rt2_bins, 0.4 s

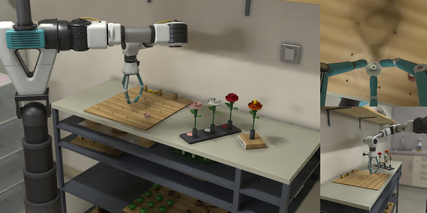R 336 -442 69, 0 0 -100, -88 -48 0, 29, tips 0 -21 199, 17 10 199, -19 11 199. Base. Camera -1778 -198 927, 91 -17 -39, -18 -98 1

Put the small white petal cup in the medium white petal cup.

0 77 77 152 128 128 128 216 128 128 128 128 128 128 128 128 128 128 128 128
